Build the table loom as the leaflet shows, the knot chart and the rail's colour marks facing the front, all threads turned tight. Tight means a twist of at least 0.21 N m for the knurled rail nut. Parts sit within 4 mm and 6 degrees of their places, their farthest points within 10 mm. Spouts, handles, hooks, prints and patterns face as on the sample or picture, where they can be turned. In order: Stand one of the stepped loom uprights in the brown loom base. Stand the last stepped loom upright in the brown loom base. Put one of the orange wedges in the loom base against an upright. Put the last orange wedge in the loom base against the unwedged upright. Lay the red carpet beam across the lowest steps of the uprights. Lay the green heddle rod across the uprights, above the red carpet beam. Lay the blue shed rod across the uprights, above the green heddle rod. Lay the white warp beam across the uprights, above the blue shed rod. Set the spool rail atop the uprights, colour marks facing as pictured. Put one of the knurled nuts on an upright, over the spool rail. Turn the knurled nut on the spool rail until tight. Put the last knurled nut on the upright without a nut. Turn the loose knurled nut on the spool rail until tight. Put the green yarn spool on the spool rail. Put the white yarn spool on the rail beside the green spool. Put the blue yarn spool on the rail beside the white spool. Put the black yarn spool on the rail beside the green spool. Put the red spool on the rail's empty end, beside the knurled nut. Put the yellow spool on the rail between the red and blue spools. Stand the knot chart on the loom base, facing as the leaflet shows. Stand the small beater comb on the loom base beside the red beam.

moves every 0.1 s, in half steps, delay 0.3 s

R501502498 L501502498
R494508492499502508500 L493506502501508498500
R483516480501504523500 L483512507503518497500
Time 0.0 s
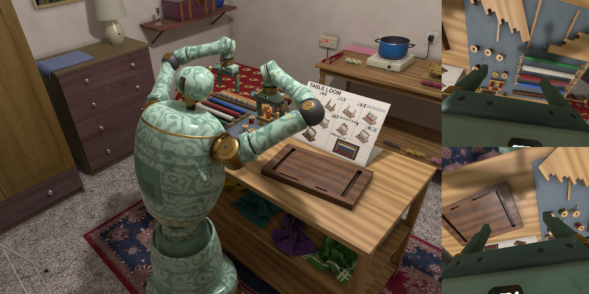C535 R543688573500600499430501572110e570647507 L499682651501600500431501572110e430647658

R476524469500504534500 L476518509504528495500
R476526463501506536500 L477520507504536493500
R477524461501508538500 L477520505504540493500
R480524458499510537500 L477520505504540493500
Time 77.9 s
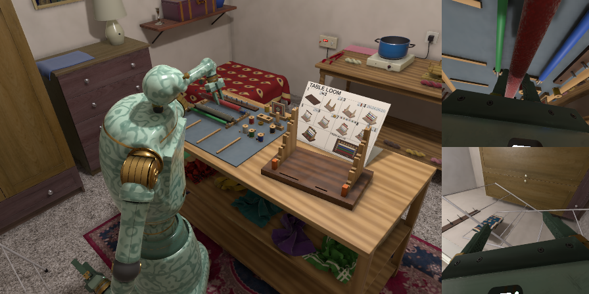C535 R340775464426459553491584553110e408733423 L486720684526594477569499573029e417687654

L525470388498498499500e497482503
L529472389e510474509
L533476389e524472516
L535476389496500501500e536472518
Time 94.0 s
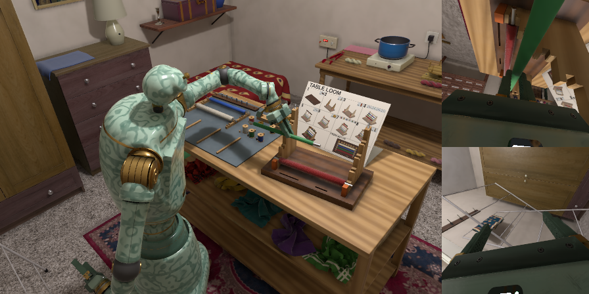C535 R340775464426459553491584553110e408733423 L566700558544582464563500578017e497660633

L583528444
L570530457
L548528473
L530524486
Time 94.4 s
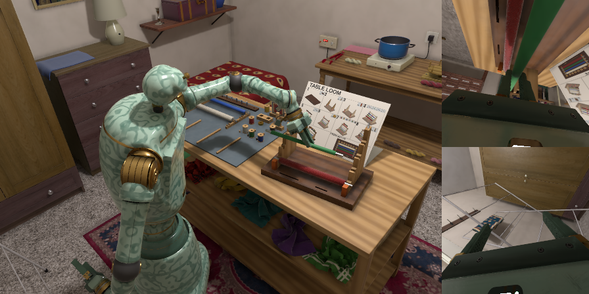C535 R340775464426459553491584553110e408733423 L583704545544582464562501578017e510662614

L514514496
L506504500
hold
L499502502
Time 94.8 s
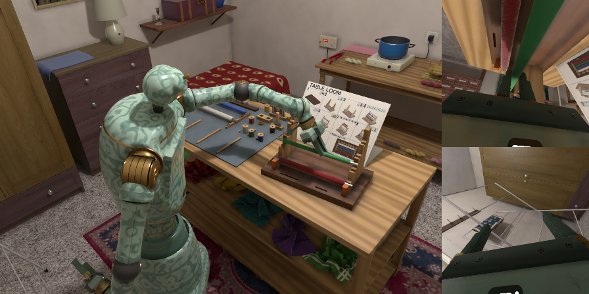C535 R340775464426459553491584553110e408733423 L596710536546582465562500579017e515666601

L499504502
L499514502
L500524500
L500528500
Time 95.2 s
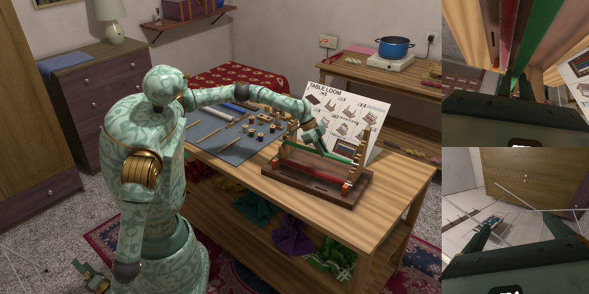C535 R340775464426459553491584553110e408733423 L597711536546581465561499579017e515667600

L500524500
L500522500
L498522499
L498518499
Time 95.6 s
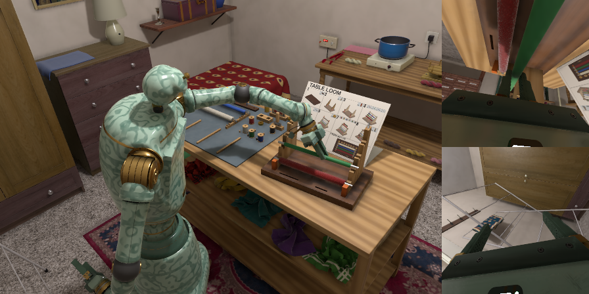C535 R340775464426459553491584553110e408733423 L597714536546582465561499579017e515669600

L499514502
L499508502
hold
hold
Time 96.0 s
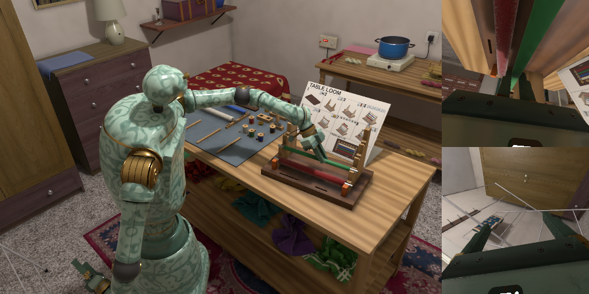C535 R340775464426459553491584553110e408733423 L597719536546582465561499579017e515671600

L500502500500500500513
hold
hold
L498502499
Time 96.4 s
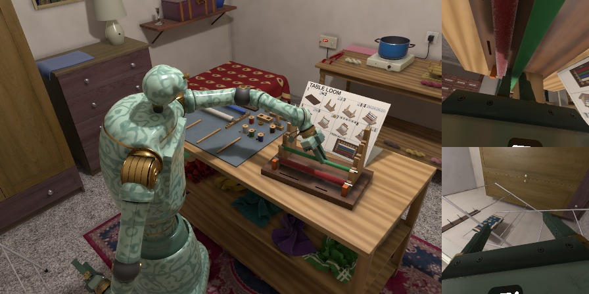C535 R340775464426459553491584553110e408733423 L597720536546582465561499579017e515671600

hold
hold
hold
L500480500
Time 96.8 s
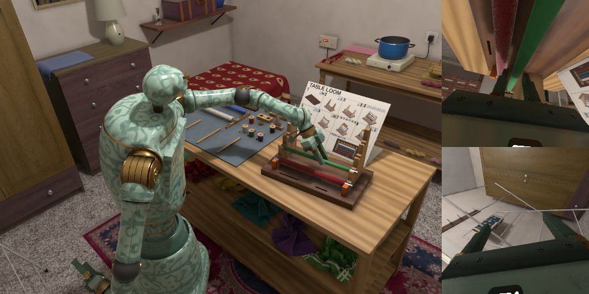C535 R340775464426459553491584553110e408733423 L597720536546582465561499579030e515671600

L500458500e501466503
L497442501e501456504
L497440503
L491444508
L483450514502500501500
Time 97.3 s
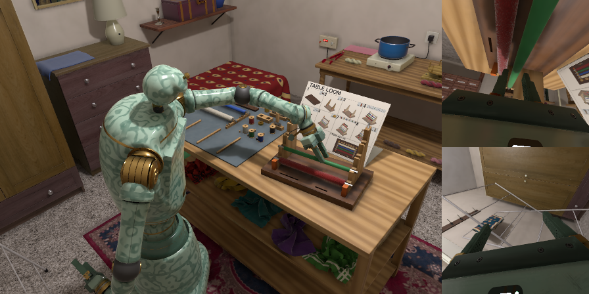C535 R340775464426459553491584553110e408733423 L597715536546581465561499579030e515669600

L474454523
L467456532504502499500
L457458543504502499500
L448462551506500502500
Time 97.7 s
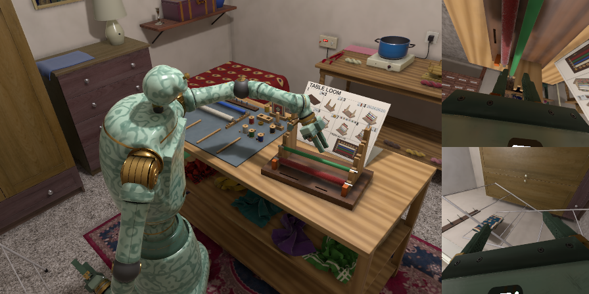C535 R340775464426459553491584553110e408733423 L595703538546582465561499579030e514662603

L439466560506500502500
L434470569506502500500
L429476578506502500500
L425480583506502502500e437480579
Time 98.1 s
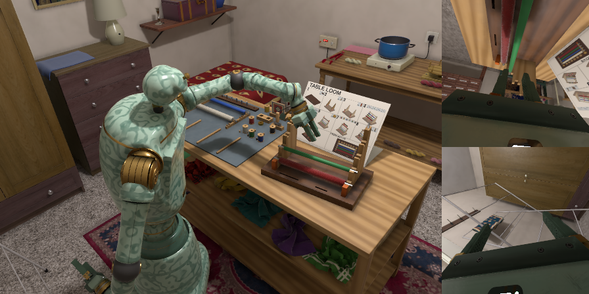C535 R340775464426459553491584553110e408733423 L586694546546583468562496579030e510657614

L426484588506500502500
L428490588508500502506
L427494590508502502500
L429496591508502501500
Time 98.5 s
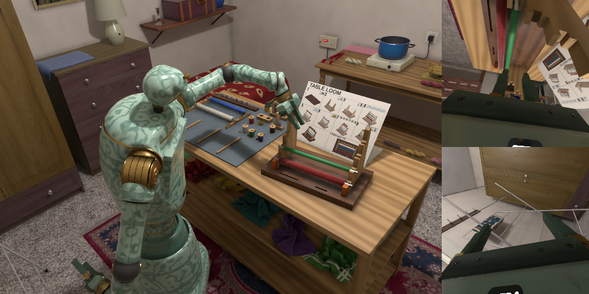C535 R340775464426459553491584553110e408733423 L572688562546583471562493578030e499654630

L431500592
L433504594506500502500
L434508595508502502500
L436510595508502501500
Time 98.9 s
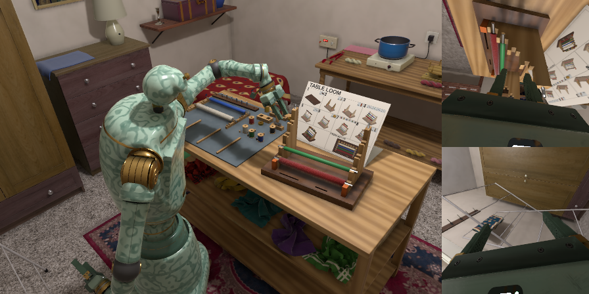C535 R340775464426459553491584553110e408733423 L557686580547585475563489577036e483655645

L438512596508500501500
L438514598508500502500
L440516598506502502500
L441518599506502500500
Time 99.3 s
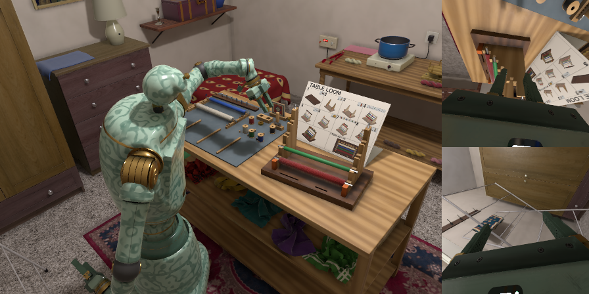C535 R340775464426459553491584553110e408733423 L543687599547586478563485576036e464661655

L443520601508500501500e418536506
L445522600508500501500e425536497
Re502494486 L448524599506500500500e433538493
L449526601506500500500e436534490
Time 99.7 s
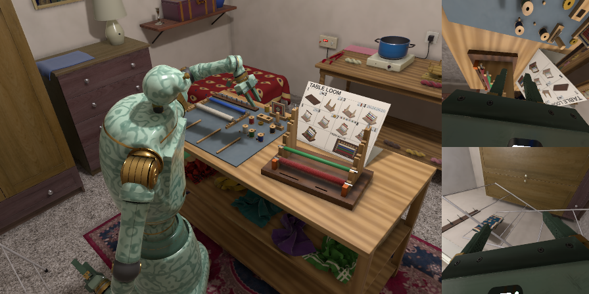C535 R340775464426459553491584553110e408733423 L531689620547587482564482575036e445668659

L449528601508502501500e445528489
L451530602508502501500e456524488
L453532601508500501500e460524487
L455532601508500501500e470522488
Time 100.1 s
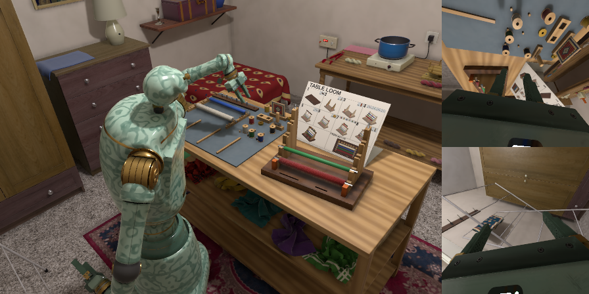C535 R340775464426459553491584553110e409733423 L519693640547587486564478574036e429677658

L457534602506500500500e476518490
L457536602506500500500e482520490
L460538601508500501500e494516494
L462540601508500501500e501514496
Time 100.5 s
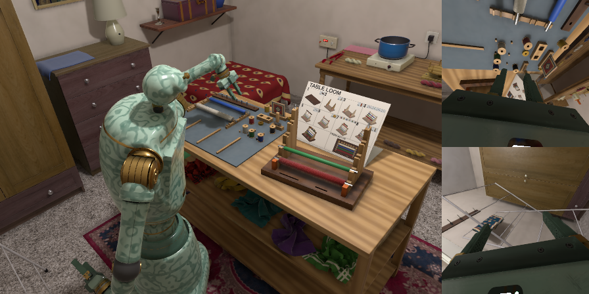C535 R340775464426459553491584553110e408733423 L509700661547588490565474572036e419683655

L464542602508500501500e511514499
L468544601509498499500
L470546602509498499500
L471550598509500499500
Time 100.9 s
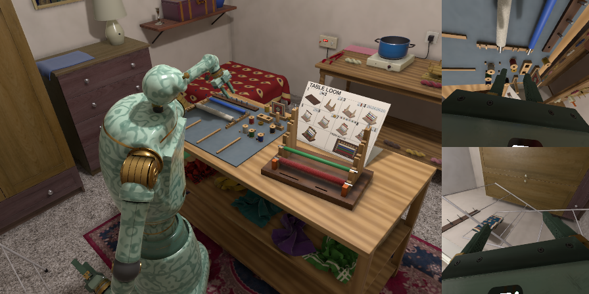C535 R340775464426459553491584553110e408733423 L501707682547588493565471570036e417688653

L477548587508500501500e533500508
L482546570e534500506
L491536548504498499500
L495528530
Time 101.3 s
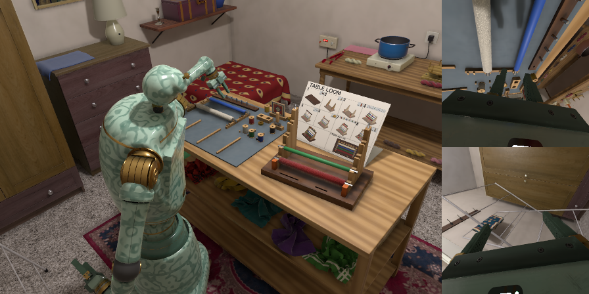C535 R340775464426459553491584553110e408733423 L494717702548588496565467568036e421690654

L498516514
hold
hold
hold
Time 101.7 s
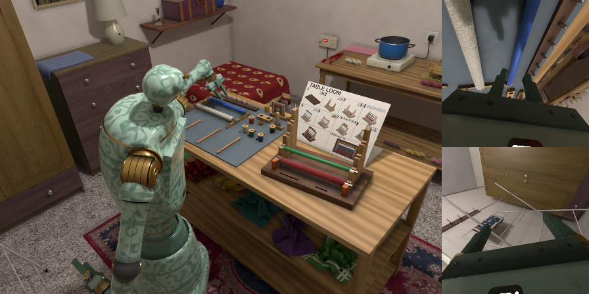C535 R340775464426459553491584553110e408733423 L491725713548588498565466568036e426691654

L507520504
L512538508
L513550511
L513552512e517492505
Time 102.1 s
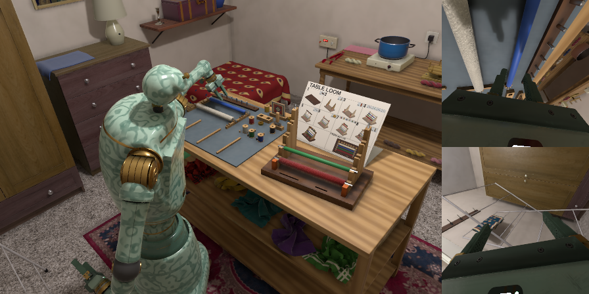C535 R340775464426459553491584553110e408733423 L491726713548588499565466568036e426691654

L510550514e518488508
L509544511e518490508
L508534509e515490507
L506522508502500501500e511488506
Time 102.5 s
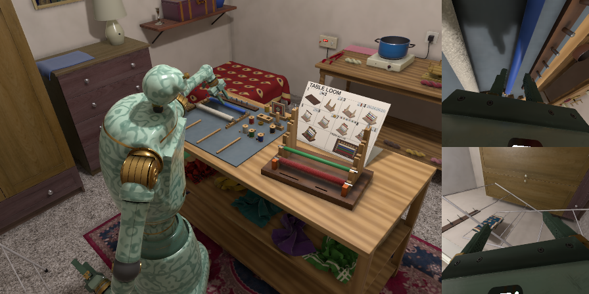C535 R340775464426459553491584553110e408733423 L494735715548588499565466568036e430691655

L503512505
L501508503500500500500
hold
hold
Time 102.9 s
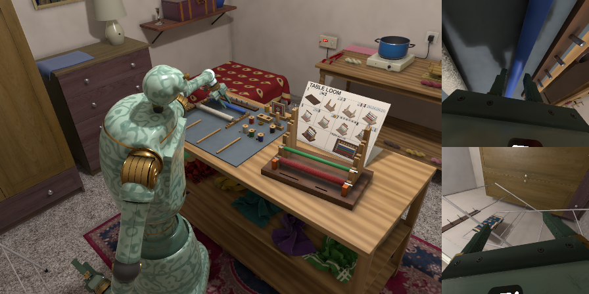C535 R340775464426459553491584553110e408733423 L496742717547588499565466568036e433690656

hold
L500502500500500500464
hold
hold
hold
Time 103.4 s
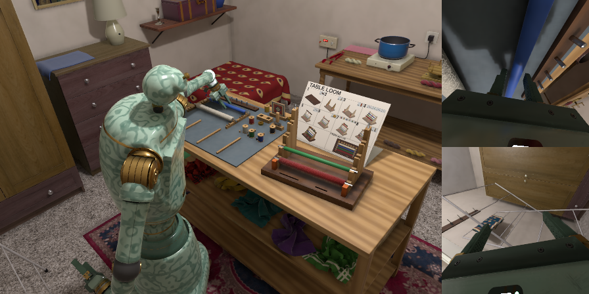C535 R340775464426459553491584553110e408733423 L496742717547588499565466568036e434690656

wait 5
L501504503
hold
hold
L500482500
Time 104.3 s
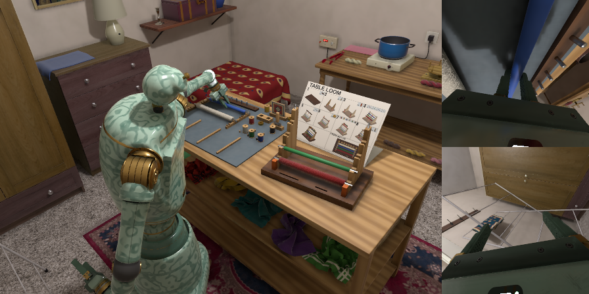C535 R340775464426459553491584553110e408733423 L496742717547588499565466568021e434690656

L500462500
L501450498
L502450494
L500454479
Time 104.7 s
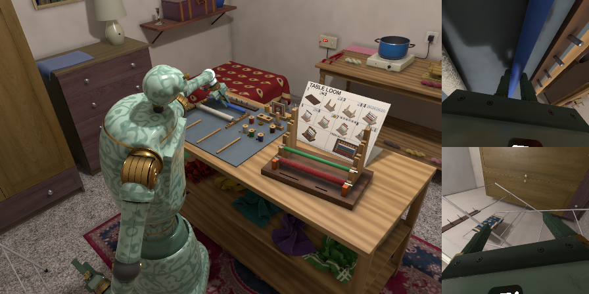C535 R340775464426459553491584553110e408733423 L496740717547588499565466568021e433689656

L500456460
L498454432
L501448410498500499500
L504446401e442500484
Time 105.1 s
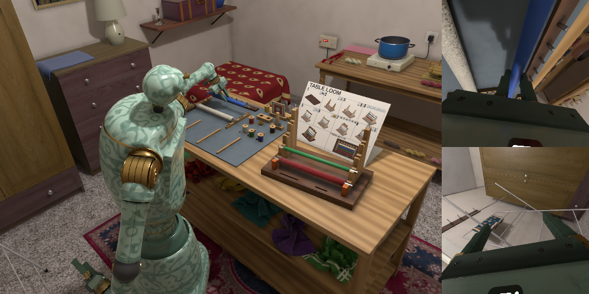C535 R340775464426459553491584553110e408733423 L496729715547588499565466568021e430687656

L508448396498500499500e454500486
L512452395498498499500
L515454394
L519456393e482478498
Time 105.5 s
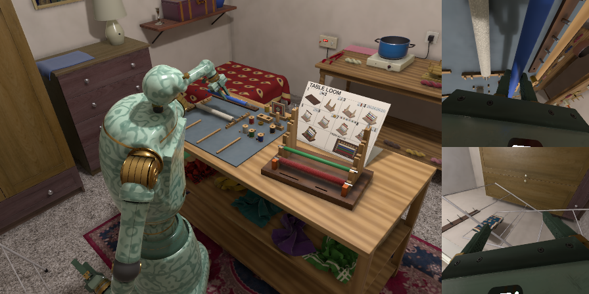C535 R340775464426459553491584553110e408733423 L496718697547588500564465568021e417688653

L521458393e494474505
L525460395496500499500e501470509
L527462393e515466511
L532462393498498499500e524466516
